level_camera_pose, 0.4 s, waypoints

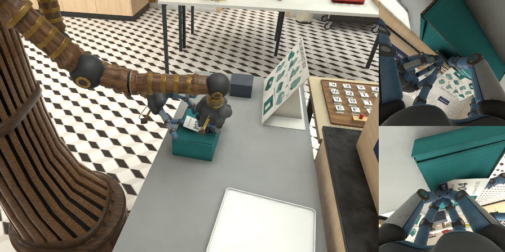R 87 741 985, -1 90 44, -34 -42 84, 0, tips 0 -7 177, 10 3 180, -1 12 180, -11 2 180. L -4 714 1009, 85 48 -22, -46 88 13, 50, tips 0 35 179, 145 0 159, 0 -34 179, -146 0 157. Base. Camera 841, 0 60 80, 100 0 0
R522685496499590544466458584000t500500500i500500500m500500500r500500500 L499678502585548478454588513050t500500500i500500500m500500500r500500500 B500500500

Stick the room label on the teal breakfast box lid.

R522687496499590544466459584000t500505498i486497492m501486492r515498492 L501676502584548475452587508095t500530498i502500498m500477500
